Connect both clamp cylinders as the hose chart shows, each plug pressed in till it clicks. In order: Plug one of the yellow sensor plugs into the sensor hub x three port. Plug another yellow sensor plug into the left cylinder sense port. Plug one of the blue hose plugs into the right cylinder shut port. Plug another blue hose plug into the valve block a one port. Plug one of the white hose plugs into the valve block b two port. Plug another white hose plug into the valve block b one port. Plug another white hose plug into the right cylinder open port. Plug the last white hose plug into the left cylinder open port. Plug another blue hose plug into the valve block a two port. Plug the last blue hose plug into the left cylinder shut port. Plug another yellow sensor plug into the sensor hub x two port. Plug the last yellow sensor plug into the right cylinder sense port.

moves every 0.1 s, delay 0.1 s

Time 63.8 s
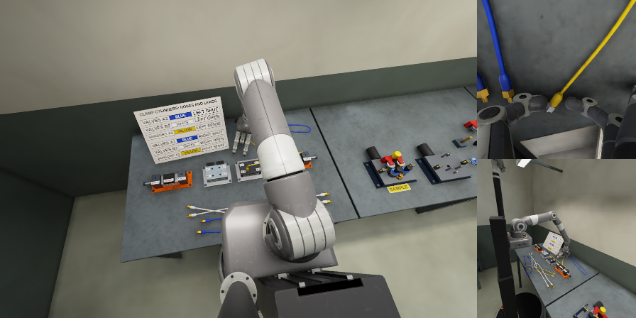C562 R512745416485599501484498401027t500474657i530624657m500524660r470624657e517596359 E493562

hold
Rm500495500
Rt500503500m500495500
Rm500495500
Rt500503500m500495500
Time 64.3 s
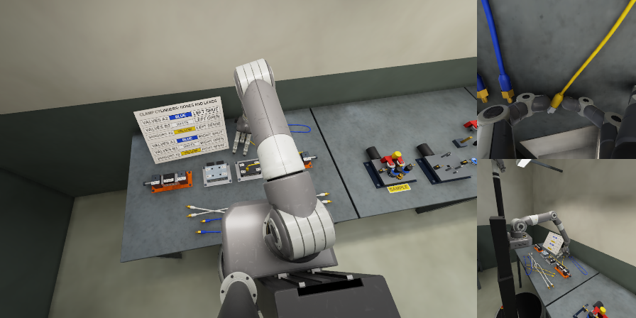C562 R512745416485599501484498401017t500478657i530624657m500518660r470624657e517596359 E493562

Rt500499500m500499500
Rt500503498i500498501m500494496r500497503
Rt500507496i500495505m500487492r500494505
Rt500511494i500493506m500483489r500493506
Ri500492506m500486492r500492506
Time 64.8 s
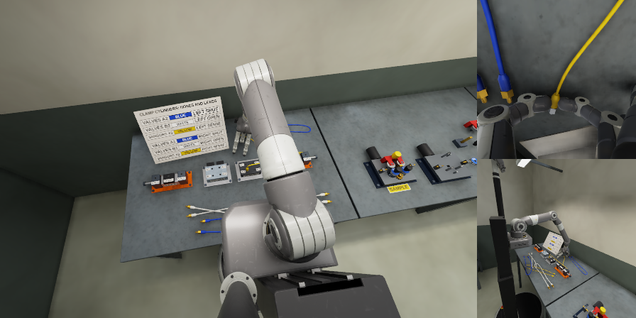C562 R512745416485599501483498401008t500480656i530623658m500512658r470622659e517596359 E493562

Rt500512495i500492506m500485493r500492506
Ri500492506r500492506
Rt500512494i500492506m500484492r500492505
Rt500512494m500482491r500492505
R501494501r500492505
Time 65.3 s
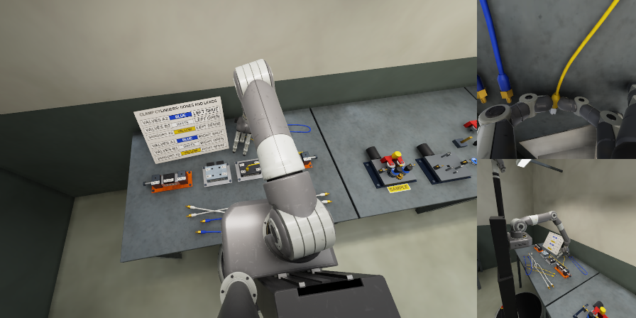C562 R512745416485599500483497401006t500482657i530619661m500511658r470609669e516596359 E493562

R501483500t500513493i500492506r500492505
R499469495501498500500i500492505r500492504
R497455488501495500500i500492505r500494503
R495451484500487500500i500492505m500482489r500495502
R494459482499477500500i500492505r500496502
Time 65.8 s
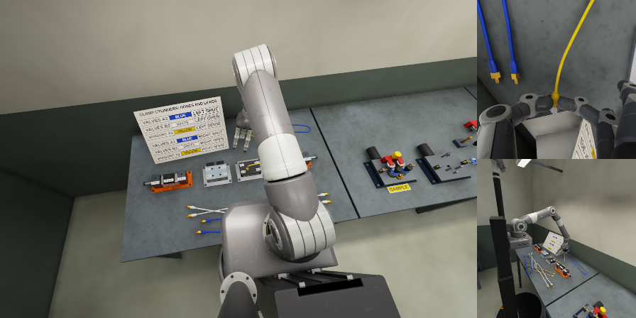C562 R511729413485599501489499401005t500483657i530607669m500511660r470598675e516584355 E493562

R493469482499470500500i500492505
R493474482499467500500i500492504e507478490
R492476482499467500500e507480490
R492478482499468500500
R492480482499468500500i500498501
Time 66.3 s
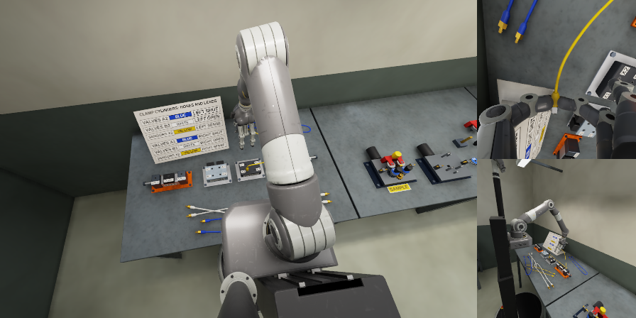C562 R508714404486599493540499408005t500483657i530597675m500511660r470595676e518568347 E493562

R491482482499468500500
R490482482499468500500
R488483481499468500500
R487484481499469500500
R486486480499469499500
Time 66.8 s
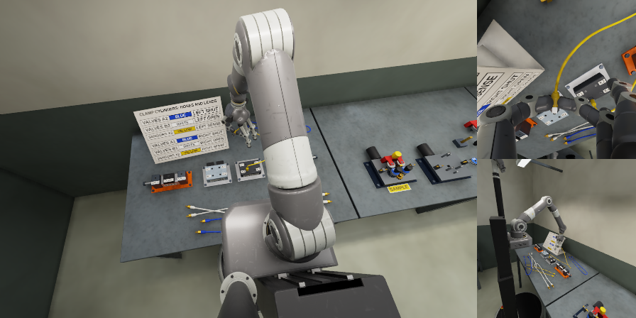C562 R502703392494599486589499454005t500483657i530595676m500511660r470595677e518559341 E493562

R484486480499468499500
R483487479499468500500
R481488479499469500500e497489488
R480489478500469500500
R477490478500469500500
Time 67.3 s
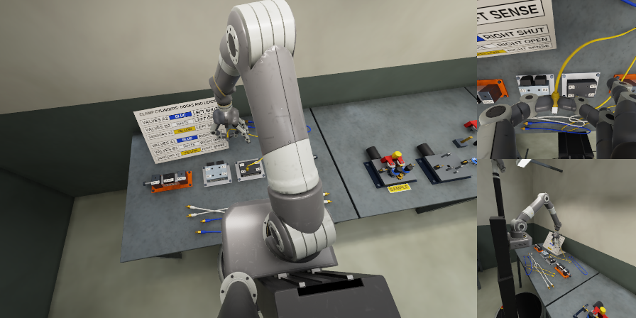C562 R492695381504599485599498513005t500483657i530595676m500512660r470595677e515552334 E493562

R474491476500469500500
R473493475501469501500
R471493474502469502500
R468494473504469503500
R465495472505470505500
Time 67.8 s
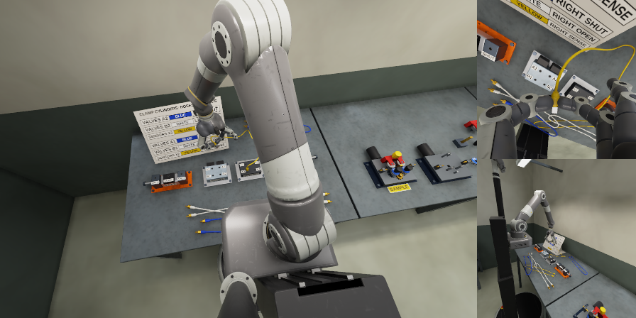C562 R479691369509599491578499563005t500483657i530595676m500512660r470595677e510546325 E493562

R462497471506471508500
R460499471507472511500
R457501470507474515500
R453503470507478519500
R454505474508484521500
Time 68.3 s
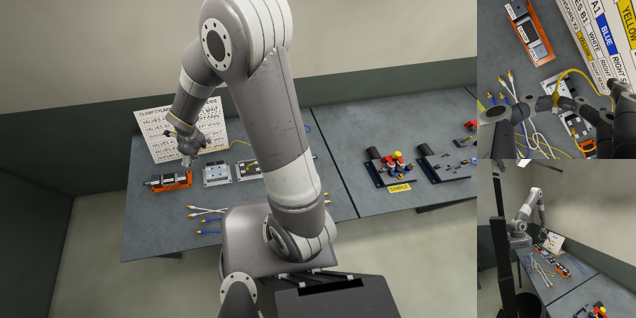C562 R457690354493600505533497594005t500483657i530595676m500512660r470595677e508540317 E493562

R459507479507492523500
R463509484506497525500
R469510490505499525500
R473511494505499524500
R477513498505499525500e503536545
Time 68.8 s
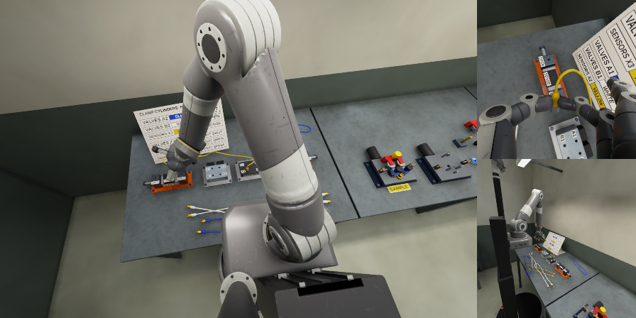C562 R432695343449585515518493598005t500483657i530595676m500512660r470595677e505544320 E493562

R479514501506499526500e509549556
R482515506506499526500e506557553
R484517508506499525500e497562543
R485519507505499525500e491567535
R486522509505499525500e489572530
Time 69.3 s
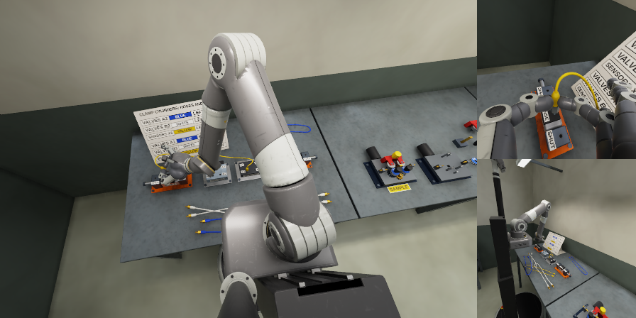C562 R420702344417552521518490598005t500483657i530595676m500512660r470595677e505569343 E493562

R490527509505498521500t500513493m500479487
R493532507503499514500
R496531505501500508500
R499525503
R501517502
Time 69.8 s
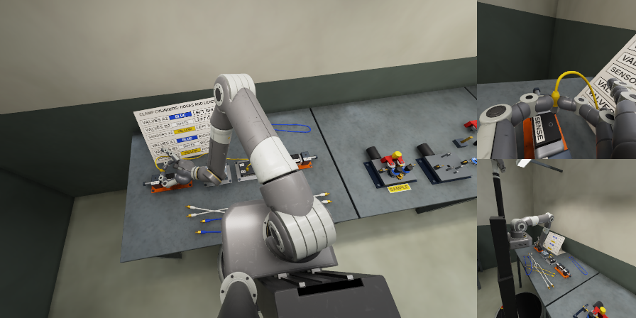C562 R415714347406526520518489598005t500483658i530595676m500511660r470595677e503602355 E493562

hold
hold
hold
hold
R501501500499500502500
R502503499497500505500
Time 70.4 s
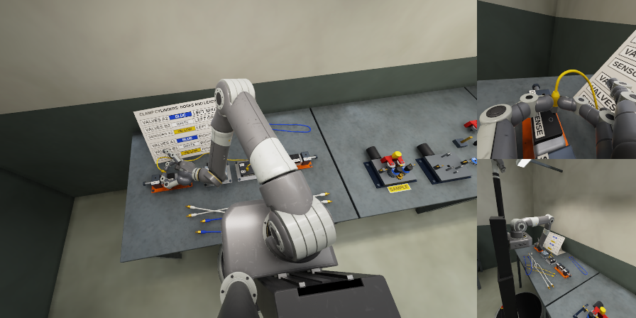C562 R415719348406526521518489598005t500483658i530595676m500512660r470595677e503607356 E493562

R504505499496500507500
R505505499495500507500
R504504500496500506500
R502505500498500504500
R500506499
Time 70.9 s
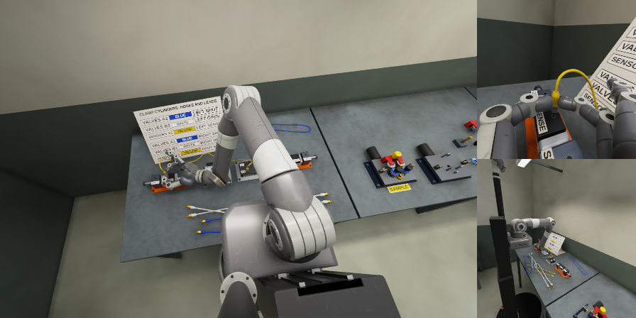C562 R416720347403517519519498598005t500483658i530595676m500512660r470595677e508616358 E493562

R500505500
R501504500
R503503500
R504503500
R505503500
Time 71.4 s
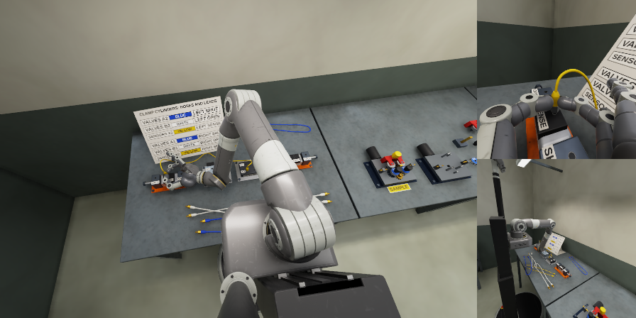C562 R416722347403515519519498598005t500483658i530595676m500511660r470595677e509620359 E493562

R505504500
R504506500t500514492m500478486e497502499
R502508500
R501508500
R502510501
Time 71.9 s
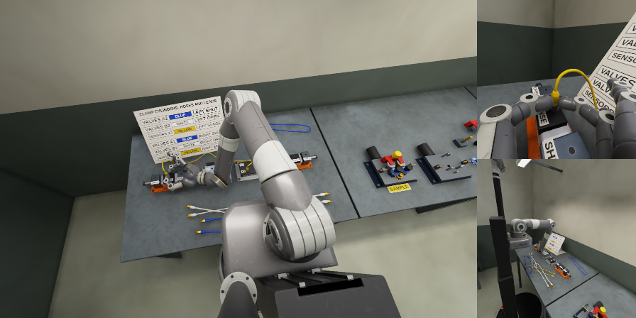C562 R417723347403515519519498598005t500483658i530595676m500512661r470595677e508620359 E493562

R501511501
R501510500
R501512500
R501514501
R499501501500500500500
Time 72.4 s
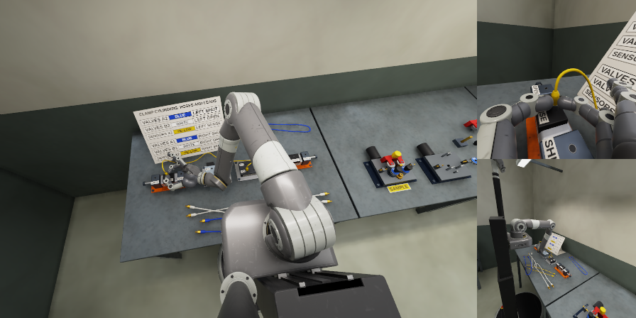C562 R417724347403514519519498598006t500483659i530595676m500512661r470595677e508622359 E493562

R500501501500500499500
R500501501500500499500
R500501500
hold
hold
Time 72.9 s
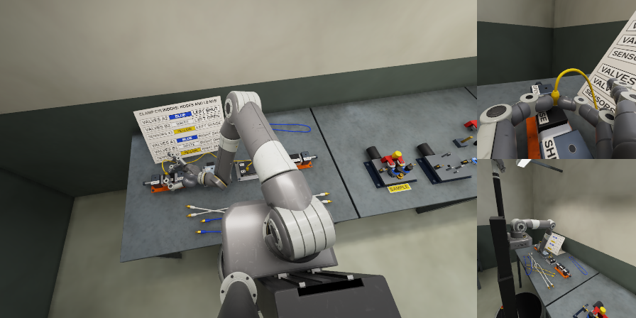C562 R417724347403515519519499598005t500483659i530595676m500511661r470595677e509621359 E493562

R501502500500500499500t500515491
Rt500512493i500504498m500483488r500505498
Rt500502497i500516491m500496494r500517491
Rt500493499i500523486m500509499r500523486
Rt500491500i500521486m500513500r500519487
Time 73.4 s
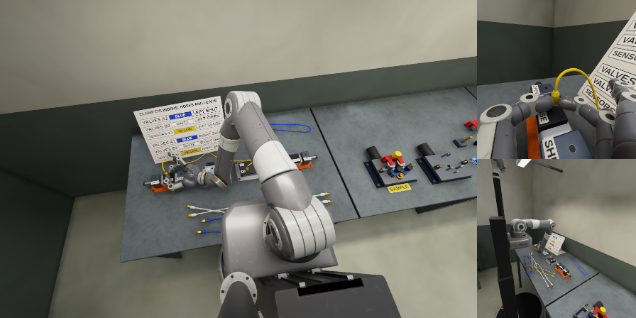C562 R417724347403515519519499598006t500483658i530600674m500512661r470601674e509621359 E493562

R502499500t500490500i500515488m500513501r500513490
R504489499i500509493m500507501r500509492
R508476498t500497500m500502500
R515462496e511461503
R521452494500503499500t500501501e514453501
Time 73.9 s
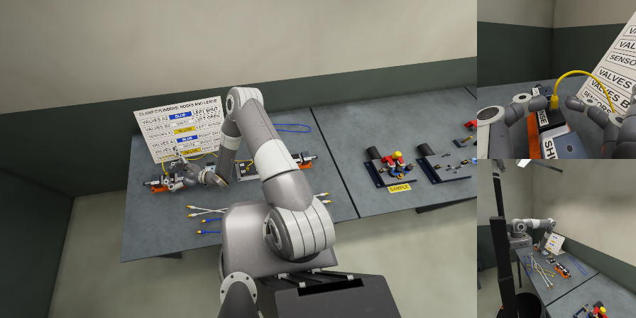C562 R420719346403516519519499598028t500473657i530625657m500524660r470623658e511616359 E493562

R525456496499513495500e521457501
R527467499498522492500t500501500e528475503
R526478503496525491500e529492504
R524486507495526491500e524501505
R524489511495526491500
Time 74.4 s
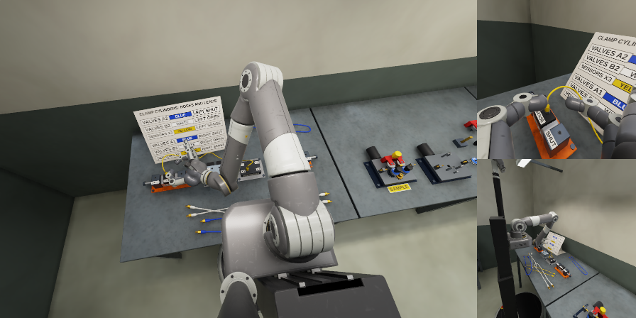C562 R433700346414527544545499589027t500474658i530624657m500524660r470624657e523598361 E493562

R526491513494527491500
R529493517492528492500e519512504
R531494521491528493500
R533495525491529493500
R535496527490530494500
